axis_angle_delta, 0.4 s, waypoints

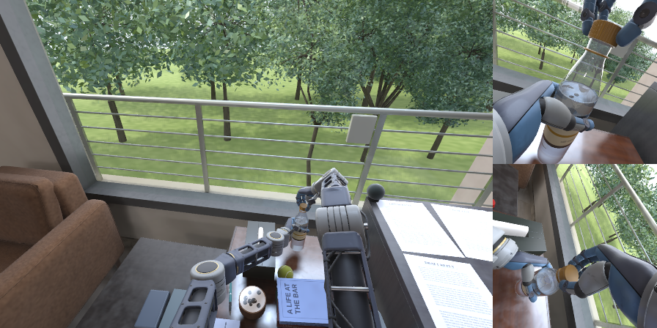R 934 -98 262, 0 0 -100, 75 66 0, 27, tips 12 19 104, 18 58 105, 3 58 105, -10 53 103. L 940 -114 140, 36 -87 -34, -92 -39 0, 45, tips 13 -12 107, 18 -72 107, 3 -67 107, -10 -70 103. Camera 152 15 920, 85 15 -51, 17 -99 0

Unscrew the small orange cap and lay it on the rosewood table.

right position: 0.0 -0.1 -0.1; rotation: 0.21 0.58 -0.78 0.2; gripper: 1.2; thumb: 0.1 1.4 -0.3; index: 0.0 -0.8 -0.2; middle: 0.0 -0.4 -0.1; ring: 0.0 0.1 0.0
left position: 0.0 0.0 -0.2; rotation: -0.55 0.83 0.06 0.2; gripper: 3.0; thumb: -0.1 -1.8 -0.2; index: 0.0 0.5 0.1; middle: 0.0 1.2 -0.3; ring: 0.0 0.5 0.0
